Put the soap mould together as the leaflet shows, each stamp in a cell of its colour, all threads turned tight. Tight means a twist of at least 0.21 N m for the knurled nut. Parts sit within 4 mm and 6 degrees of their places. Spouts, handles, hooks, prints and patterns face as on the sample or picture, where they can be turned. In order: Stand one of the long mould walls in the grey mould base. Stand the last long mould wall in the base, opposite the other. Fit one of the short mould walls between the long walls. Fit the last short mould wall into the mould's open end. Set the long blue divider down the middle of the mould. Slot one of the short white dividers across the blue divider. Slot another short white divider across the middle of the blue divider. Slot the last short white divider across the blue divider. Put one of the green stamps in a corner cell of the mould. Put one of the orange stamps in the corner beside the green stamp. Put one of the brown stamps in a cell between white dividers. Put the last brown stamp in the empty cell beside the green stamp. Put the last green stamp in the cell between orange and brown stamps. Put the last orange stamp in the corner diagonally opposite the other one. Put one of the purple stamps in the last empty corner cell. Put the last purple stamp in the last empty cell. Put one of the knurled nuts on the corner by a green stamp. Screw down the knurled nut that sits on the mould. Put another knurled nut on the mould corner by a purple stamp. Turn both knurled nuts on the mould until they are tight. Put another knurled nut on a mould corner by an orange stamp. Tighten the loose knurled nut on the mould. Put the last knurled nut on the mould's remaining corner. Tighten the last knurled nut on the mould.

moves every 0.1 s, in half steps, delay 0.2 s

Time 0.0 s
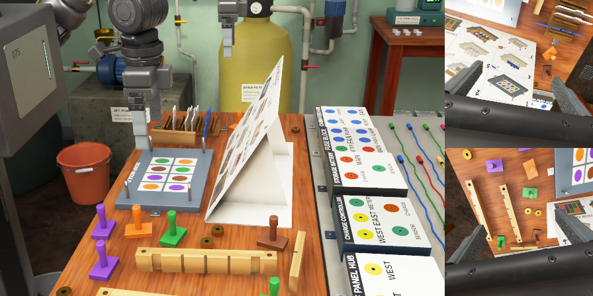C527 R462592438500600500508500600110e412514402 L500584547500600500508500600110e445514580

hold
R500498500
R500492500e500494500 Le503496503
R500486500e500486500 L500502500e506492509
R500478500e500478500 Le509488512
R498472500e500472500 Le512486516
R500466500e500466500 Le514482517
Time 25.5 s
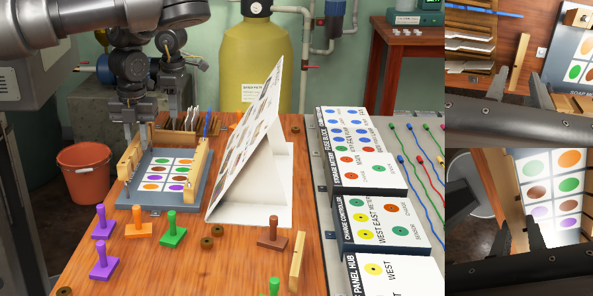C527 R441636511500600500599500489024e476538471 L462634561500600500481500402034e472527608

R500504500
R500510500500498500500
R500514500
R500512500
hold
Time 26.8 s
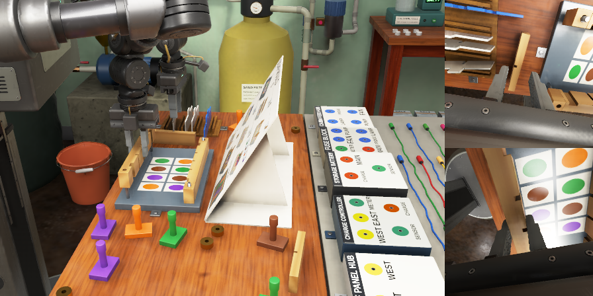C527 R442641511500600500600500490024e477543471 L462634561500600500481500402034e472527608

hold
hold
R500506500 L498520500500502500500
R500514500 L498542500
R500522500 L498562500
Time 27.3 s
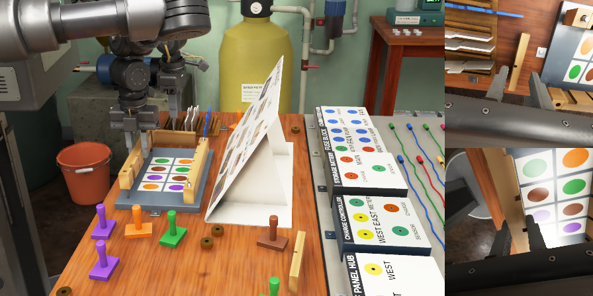C527 R442642511500600500600500490024e477544471 L462634561500600500481500402034e472527608

R500524500 L500568500e511580504
R500526500 L500564500e508576506
R498526500 L498556502e504564507
R498520500 L500538502
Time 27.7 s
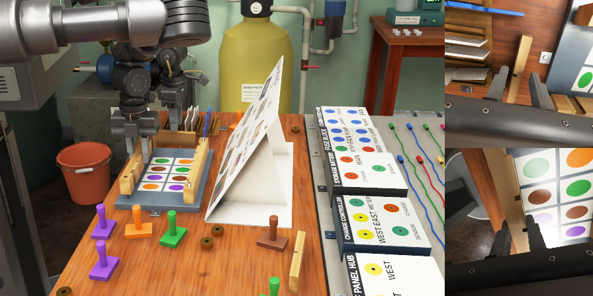C527 R442646511500600500600500490024e477547471 L462646561499600500480500402034e474537608

R498514500 L498526500
R500508500 L500512498
hold
hold
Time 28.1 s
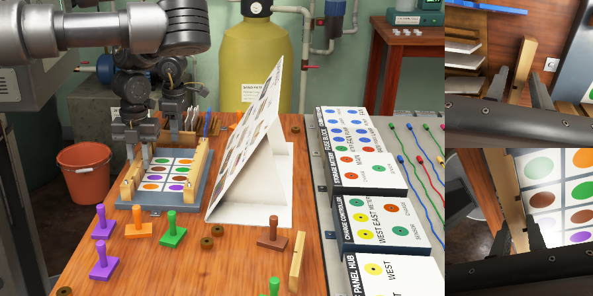C527 R442650511500600500600500490024e477551472 L461654562500600500480500402034e475547609

L500500500500502500466
hold
hold
hold
hold
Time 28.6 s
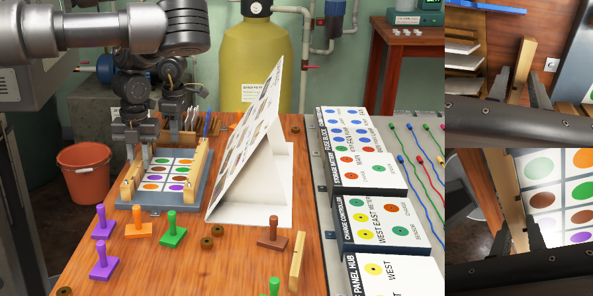C527 R441650511500600500600500490024e477552471 L461654561500600500479500402023e475548608

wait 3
R500502500500500500514 L500482500
L500464500
L502444500
R500496498 L500436500
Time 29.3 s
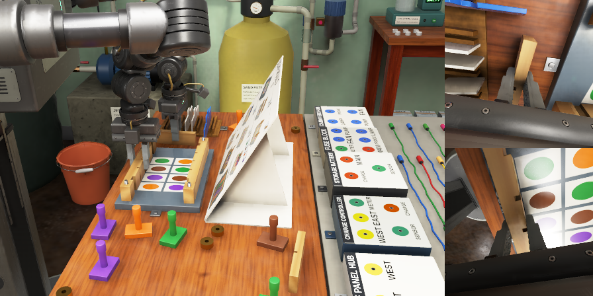C527 R442650511500600500600500490024e477552471 L461653561500600500479500402015e475547609

R500476498 L500430500
R502456498 L500430498
R504440489 L500440498
R507436476500502500497e499434476 L500452500
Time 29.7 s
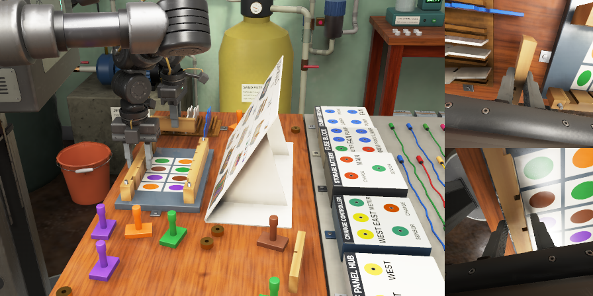C527 R442649511500600500600500490038e477551471 L462641561500600500479500402015e474537610

R514446452 L500472500
R523464429500502500500 L500488500
R530484405
R534492390500504500500
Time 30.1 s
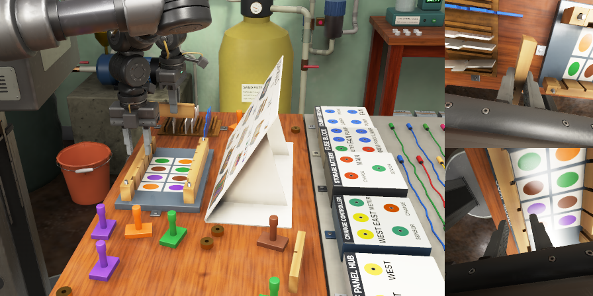C527 R443637507500600500599500489035e477539466 L462631561500600500479500402015e472528611

R535498383
R535500383500504500500e472496350
R537500383498504500500e461494353
R537500383498504500500e448496354
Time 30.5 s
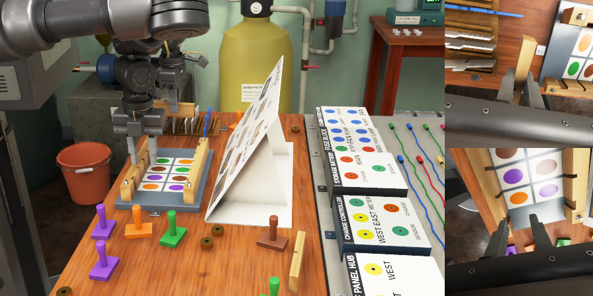C527 R450635487500600501599500487035e477537440 L462631561500600500479500402015e472528611

R537500383498504500500e439498356
R535500383500504500500e427500369
R537498381500504500500
R537500385500504500500
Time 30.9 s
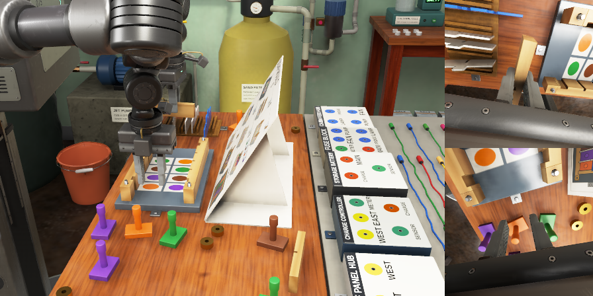C527 R457635464500600500599500485035e467536412 L462631561500600500479500402015e472528611

R543500392498504498500
R552500402498504498500
R571498422500504500500
R588498443500504500500e490494490
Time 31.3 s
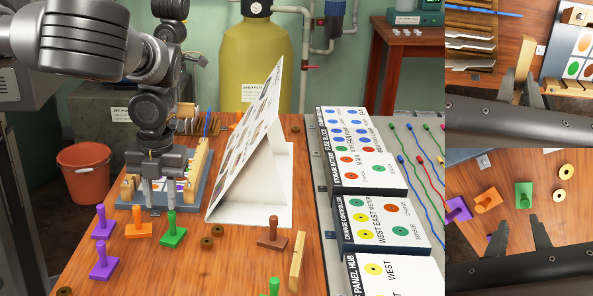C527 R464635442500600501598500482035e451537389 L462631561500600500479500402015e472528611

R605498464500504500500e521492522 L500500500
R616500476498504498500e539496538
R622500485e548498549
R622500485500504498500
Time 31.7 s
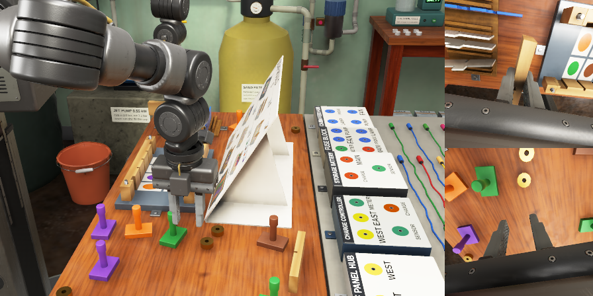C527 R480634429500600501598501479035e448537386 L461631561500600500479500402015e472528611

R622498485500504498500
R620498487500504500500
R615498492500504500500
R610500498500504498500
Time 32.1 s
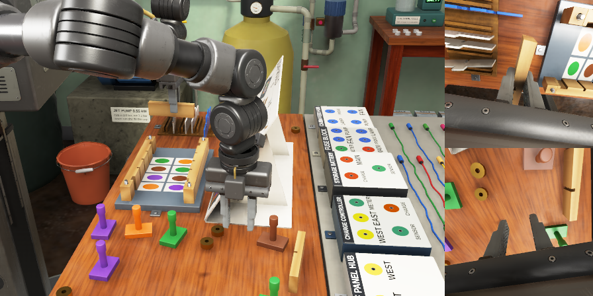C527 R504634425500600501597500477035e458537397 L462631561500600500479500402015e472528611

R592500506
R573500512498502498500
R541500511
hold
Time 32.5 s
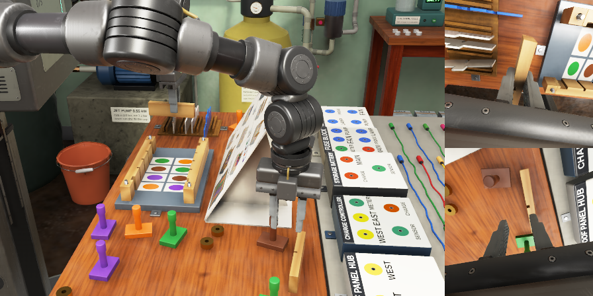C527 R525634424500600501597501475035e469541414 L462631561500600500479500402015e472528611

R502500502500500498500
hold
hold
L499500496500514500500
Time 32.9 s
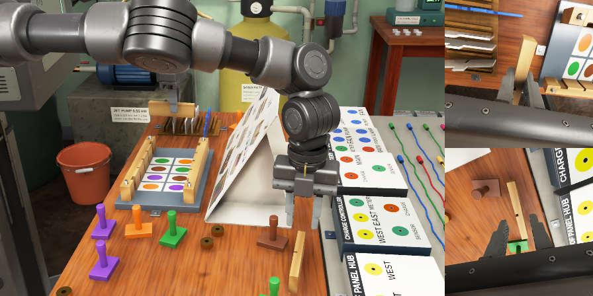C527 R531634426500600500597500474035e472543421 L462631561500600500479500402015e472528611

L500500490500530500500e503494485
L498500484500548500500e505494476
R498500498 L498498480500558500500
L497498478500564500500
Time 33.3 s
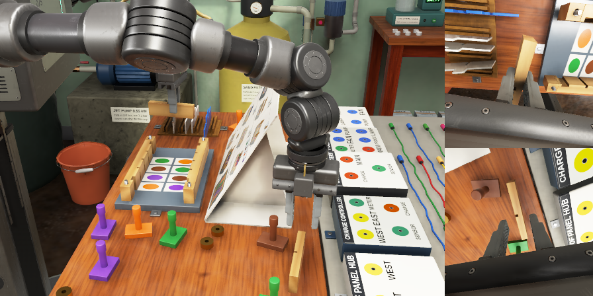C527 R531634426500600500597500474035e472543421 L461631560500600500471500404015e472528610

L499500480500566500500
L499500480500568500500
L497500478500568500500
L497500478500570500500e504496474
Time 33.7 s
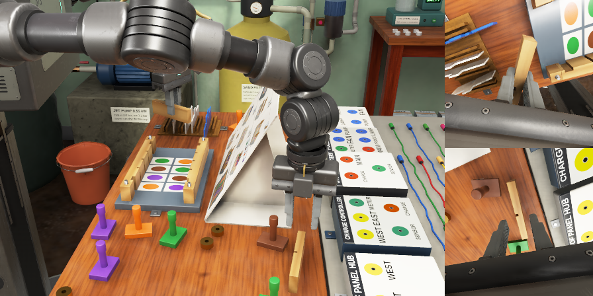C527 R531634426500600500597500474035e472543420 L461631556500600501434500425015e473528605

L497500478500570500500e502494475
L499498478500568500500e503494477
L499498478500568500500e503498477
L499498478500568500500e503498477
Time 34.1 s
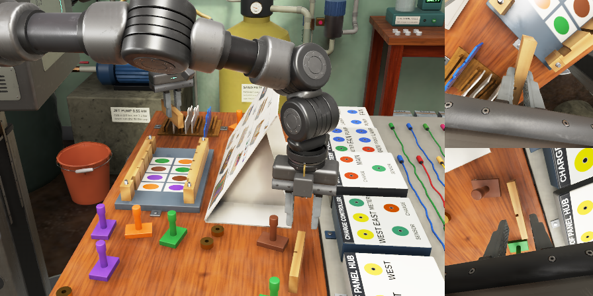C527 R531634426500600500597500474035e472543421 L461631552500600501407500463015e474527600

L497502478500570500500e503498477
L497500478500570500500e503496477
L497500478500570500500e503498477
L497500478500568500500e501496477
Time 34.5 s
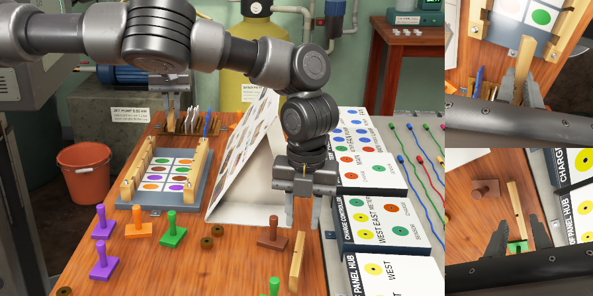C527 R531634426500600500597500474035e472543420 L461631548500600501400500508015e475527596

L497500478500568500500
L499498478500568500500
L499498478500568502500
L497500478500568502500
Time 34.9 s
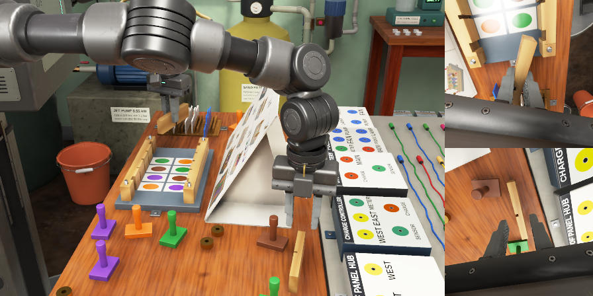C527 R531634426500600500597500474035e472543420 L460631543501600500415500553015e475527591

L498500480500570500500
L497500478500570500500
L499500478500568500500e498490474
L497502478500566500500
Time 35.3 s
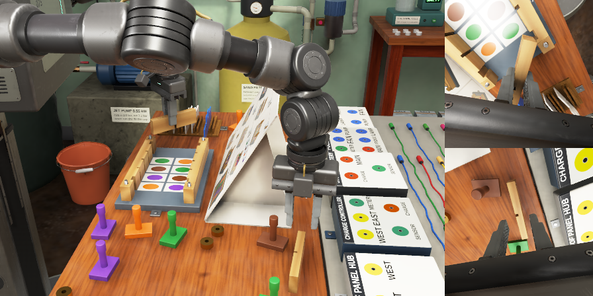C527 R531634426500600500597500474035e472543420 L460631539500600501448500586015e475527586

L498504482500562500500
L498514484500552500500
L499522488500538500500
L499530494500524500500
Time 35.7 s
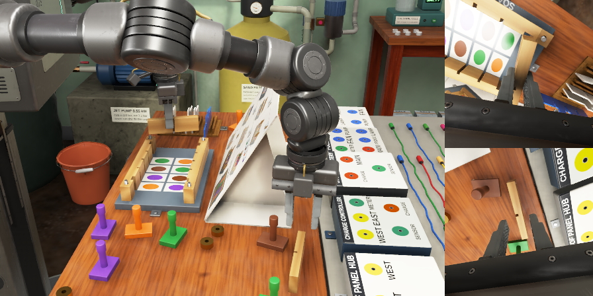C527 R531634426500600500597500474035e472543420 L460632535500600501491499600015e475526581

L500528498
L500518500500504500500
hold
L500500500
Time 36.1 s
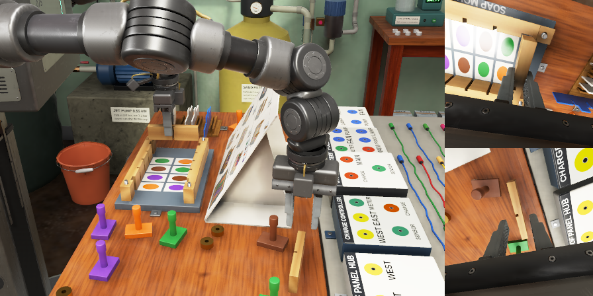C527 R531634426500600500597500474035e472543420 L460637533500600501510499600015e476530579

hold
hold
L502502500
L502506500
L502512500
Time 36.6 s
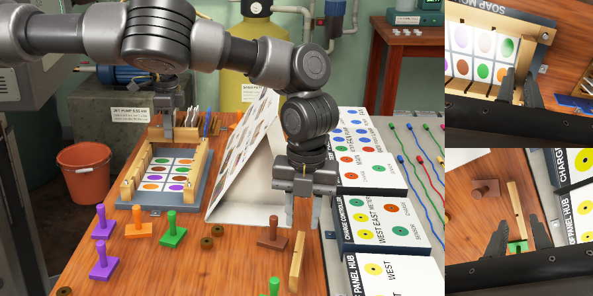C527 R531634426500600500597500474035e472543420 L459638533500600501510499599015e476531578

L500514500
L500510500
hold
hold
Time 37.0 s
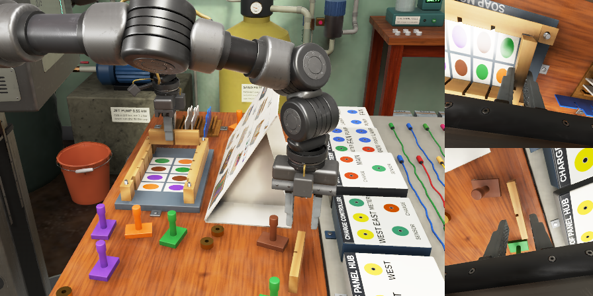C527 R531634426500600500597500474035e472543420 L460640533500600501510499599015e476533578

hold
R498520500 L500508502
R498540500 L500516502
R496562499 L500526500
R498568500 L500528500
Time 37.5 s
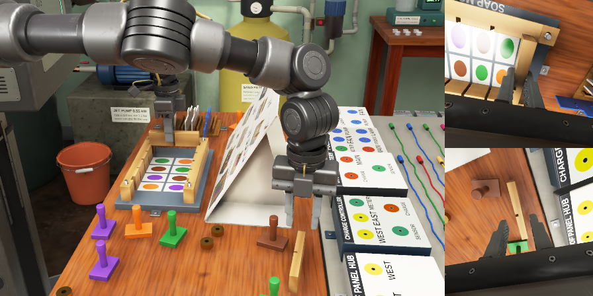C527 R531635426500600500597500474035e472543420 L460641533500600501510499599015e476534578

R498566500500502500500 L498530500
R498554500 L500526500
R500538500 L500522500
R500526500 L500516500
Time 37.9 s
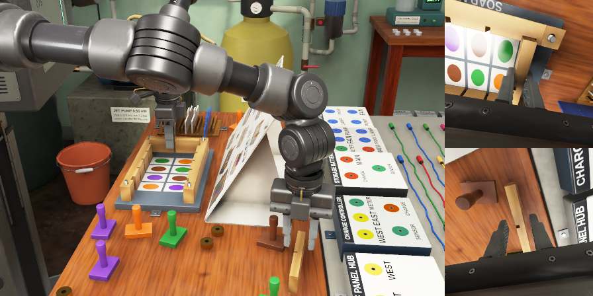C527 R530648426500600500596500474035e473552422 L460646533500600501510499599015e477538578

R500512500
R498504500
hold
R500500500500500500466
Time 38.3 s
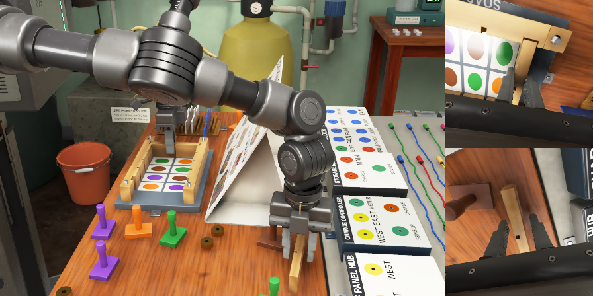C527 R530654426500600500596500473035e473557424 L460649533500600501510499599015e477541577

hold
hold
hold
hold
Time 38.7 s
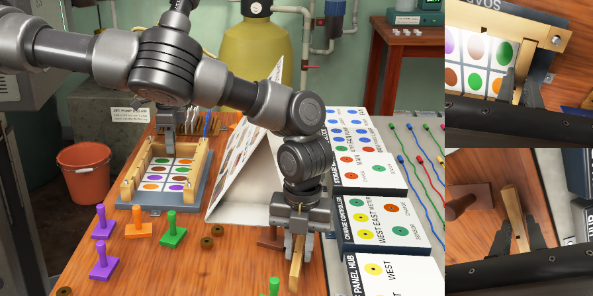C527 R530654426500600500596500473018e473557424 L460649533500600501510499599015e477541577

hold
R500484500 L498502500498500500514
R500464500
R500444500 L498502500500500500500
R500434502 L500498500
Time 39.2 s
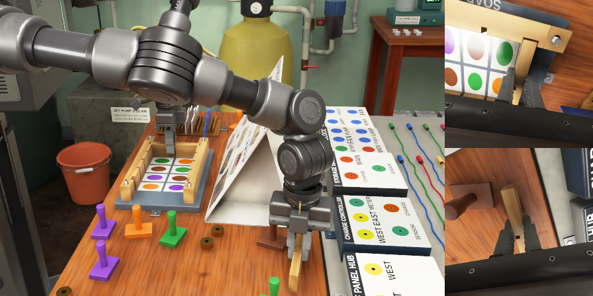C527 R530652426500600500596500473015e473556423 L460649533500600500510500599015e477541577

R500428500 L500478500
R498430500 L500456502500498500500
R498438500 L504440509500492500500
R498450500 L508436517500484500489e491440525
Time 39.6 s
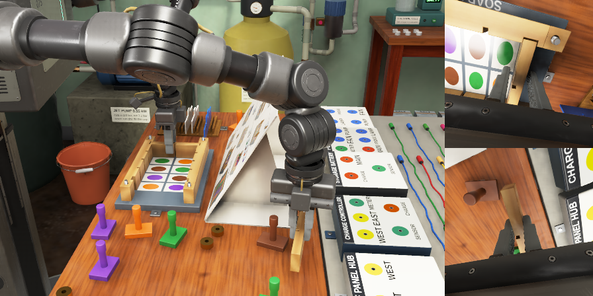C527 R530640426500600500596500473015e472547421 L460647533500600500510500599029e477540578

R498470500 L516446533500470500500e494448544
L523464548500456500500e495468561
L531482565500442500500e495484577
L535494574500434500500
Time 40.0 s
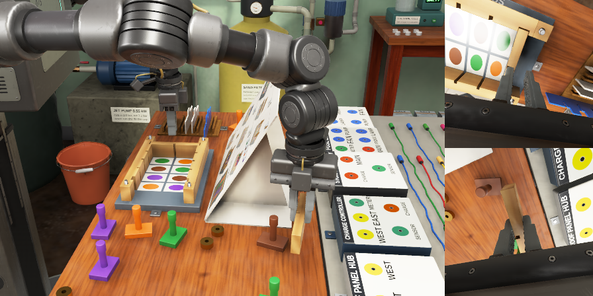C527 R530631426500600500596500473015e471540419 L462636538500600500496500600018e476530583

L539498579500428500500
R500498500 L538500577500428500500
L539500579500428500500
L538498577500428500500
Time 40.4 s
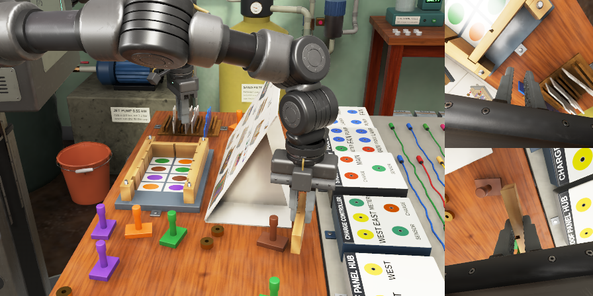C527 R530631426500600500596500473015e471540419 L469635552500600500453500588018e474528598

L538498577500428500500e478498575
L538500577500430500500
L538500577502430500500
L533500573502434500500
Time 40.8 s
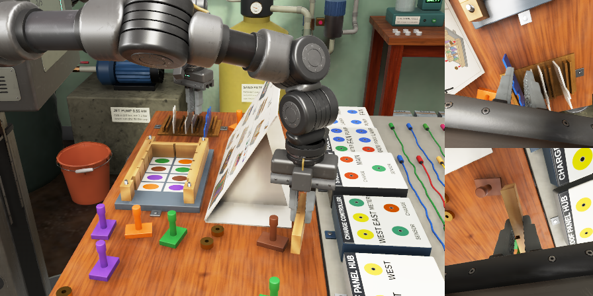C527 R530631426500600500596500473015e471541419 L476634567500600500417500556018e471529615

L528498561500444500500
L523498548500456500500
L514498527500474500500
hold
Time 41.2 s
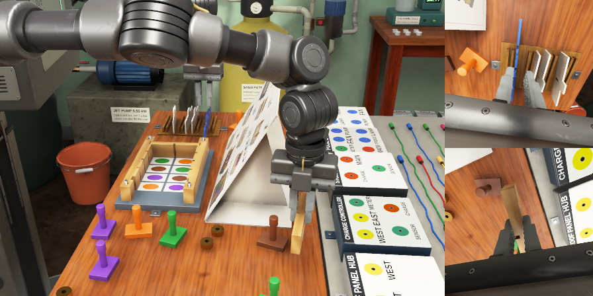C527 R530631426500600500596500473015e471540419 L483634580500600500401500517018e466530627

L500500500
hold
hold
R474500504500508500500
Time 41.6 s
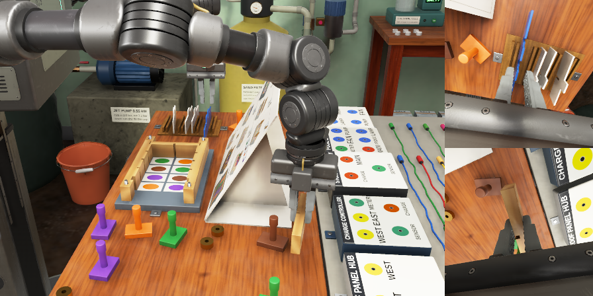C527 R530631426500600500596500473015e471540419 L484634583500600500400500508018e464530630

R444500505500518500500
R413498505500528500500
R397496507502534500500
R385498510502540502500
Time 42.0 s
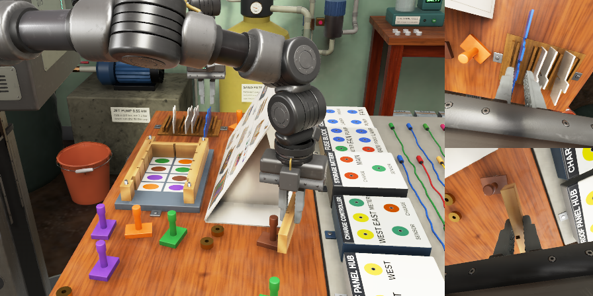C527 R523632427500600500594500466015e469539414 L484634583500600500400500509018e465531630

R379500511500542502500
R377500511500542502500
R379500511500542502500
R377500509500542502500
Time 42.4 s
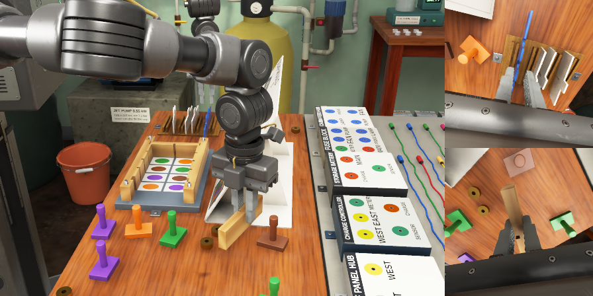C527 R501631428501600500582499442015e457539396 L484634583500600500400500509018e465531630

R380502513500542502500
R393502526500542502500e475488479
R408502546500542502500e498482498
R434500570500542502500e529482528
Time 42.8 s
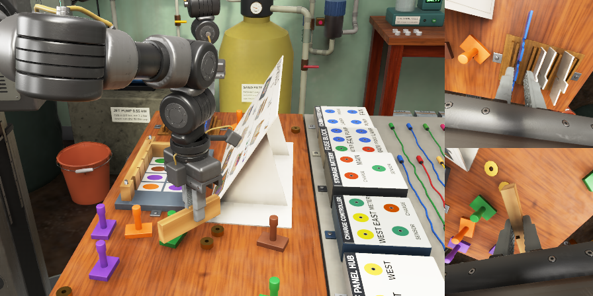C527 R478631430501600500562499422015e447540385 L484634583500600500400500509018e465531630

R455500592500540502500e555494553
R473500609500542502500e576494583
R481498617500542502500e583494602
R485500622500542502500e582494610
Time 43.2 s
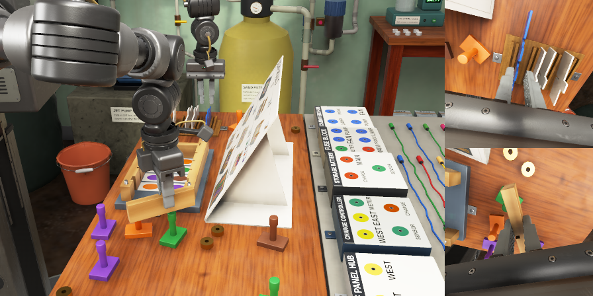C527 R466631444501600500539500408015e451538389 L484634583500600500400500509018e464531630

R485500622500542502500e574498621
R486502618502542500500e562500621
R486506610502540500500
R488512593502532500500
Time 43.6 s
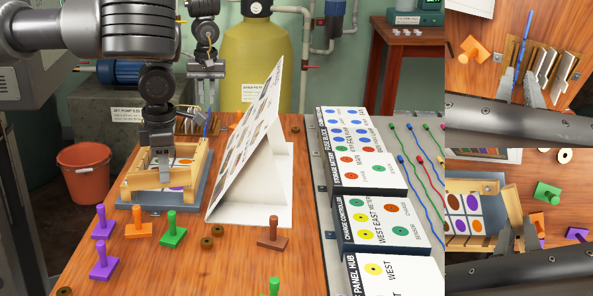C527 R463631468500600500511500401015e467537410 L484634583500600500400500509018e465530630

R491520570500524500500
R493528541500514500500
R498530517500508500500
R499520504
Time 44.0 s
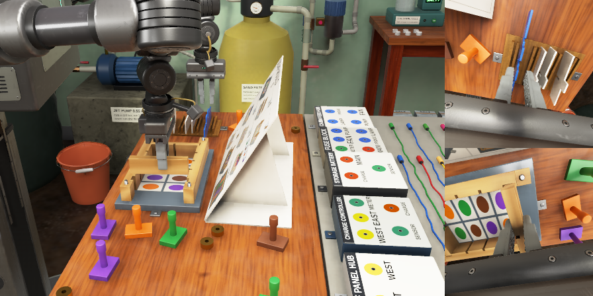C527 R461634485500600500491500400015e475539430 L484634583500600500400500509018e465531630

R500508500
hold
hold
R498504500
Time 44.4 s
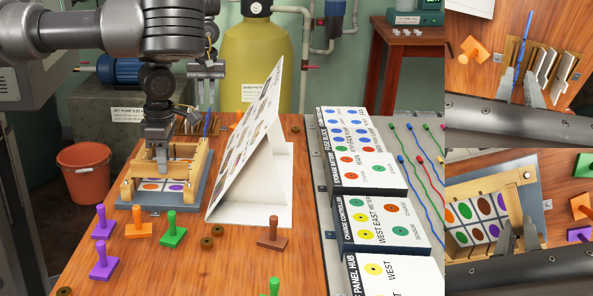C527 R460638486500600500489500401015e476543434 L484634583500600500400500509018e464531630

R498508498
R498512498
R500514500
hold
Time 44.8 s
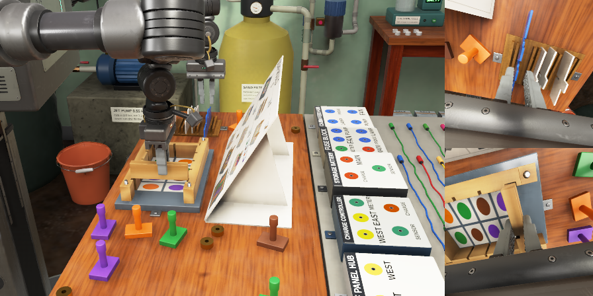C527 R460639486500600500489500401015e476544434 L484634583500600500400500509018e464531630

hold
hold
R498508500 L498516500
R498516500 L498536500
R500526500 L498554500e509552502
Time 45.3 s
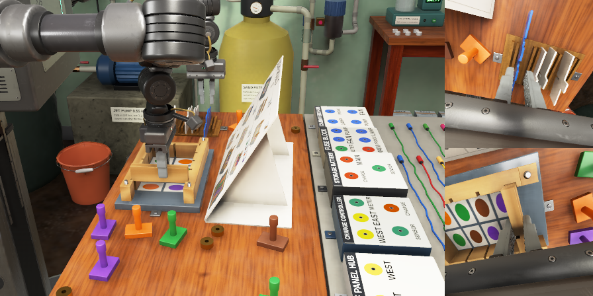C527 R460640486500600500489500401015e476545434 L484634583500600500400500509018e464531630

R502528500 L500556500e508558500
R500530498 L500552502
R498528498 L500544500500502498500
R500522498 L500534500
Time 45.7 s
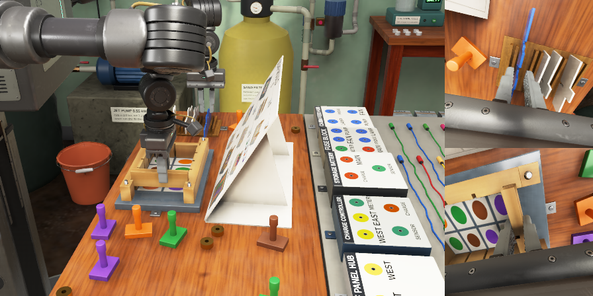C527 R460645486500600500489500401015e476549434 L484643583499600500400499509018e466539630

R500514500 L500522498
R500508500 L500512500
hold
hold
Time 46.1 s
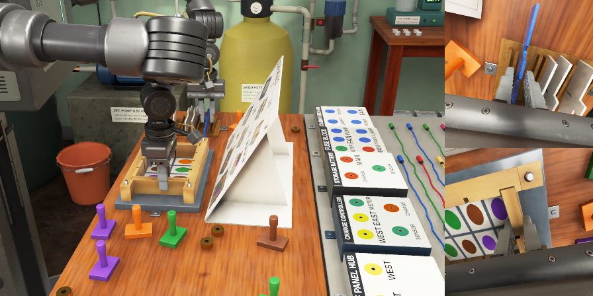C527 R460649486500600500489500401015e476553434 L484650583500600500400500510018e467544629

L500500500500500500482
hold
hold
hold
hold
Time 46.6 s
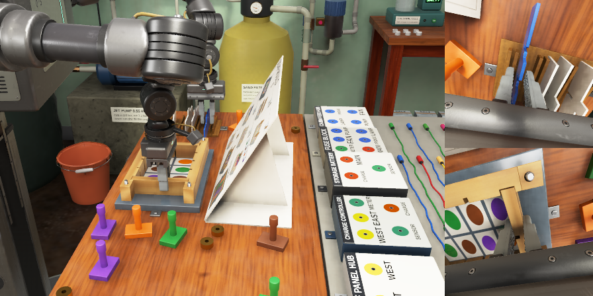C527 R460649486500600500489500401015e476553434 L484651583500600500400500510017e467545629

hold
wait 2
R500502500500500500514 L500476500
L500452500
L500426500
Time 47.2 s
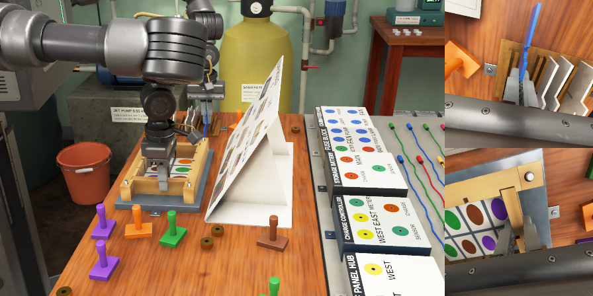C527 R460649486500600500489500401015e476553434 L484651583500600500400500510003e467545629

R500498500 L498416500
R500480500 L500420500
R500460498 L502434500
R500442490e497444486 L498462500
